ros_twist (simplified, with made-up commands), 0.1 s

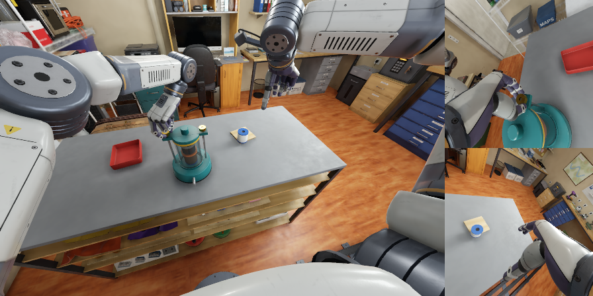R 534 -301 332, 0 0 -100, 65 -76 0, 96, tips 15 -12 123, 24 105 124, 6 106 125, -10 40 66, -21 39 60. L 587 65 227, 0 0 -100, 56 -83 0, 17, tips 15 -31 124, 24 -65 125, 6 -62 125, -10 -43 56, -22 -42 51. Base. Camera 127 -22 568, 68 -18 -71, -26 -97 0

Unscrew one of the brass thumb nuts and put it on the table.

right_twist: {linear: {x: 0.000, y: 0.000, z: 0.000}, angular: {x: 0.00, y: 0.00, z: 0.00}}
right_gripper: {position: 0.096}
right_thumb: {thumb_x: 0.000, thumb_y: 0.000, thumb_z: 0.000}
right_index: {index_x: 0.000, index_y: 0.000, index_z: 0.000}
right_middle: {middle_x: 0.000, middle_y: 0.000, middle_z: 0.000}
right_ring: {ring_x: 0.000, ring_y: 0.000, ring_z: 0.000}
right_little: {little_x: 0.000, little_y: 0.000, little_z: 0.000}
left_twist: {linear: {x: 0.001, y: 0.000, z: 0.006}, angular: {x: 0.00, y: 0.00, z: 0.00}}
left_gripper: {position: 0.002}
left_thumb: {thumb_x: -0.006, thumb_y: 0.018, thumb_z: 0.010}
left_index: {index_x: 0.001, index_y: -0.010, index_z: 0.004}
left_middle: {middle_x: 0.002, middle_y: -0.013, middle_z: 0.007}
left_ring: {ring_x: 0.000, ring_y: 0.000, ring_z: 0.000}
left_little: {little_x: 0.000, little_y: 0.000, little_z: 0.000}
cmd_vel: {linear: {x: 0.000, y: 0.000}, angular: {z: 0.00}}
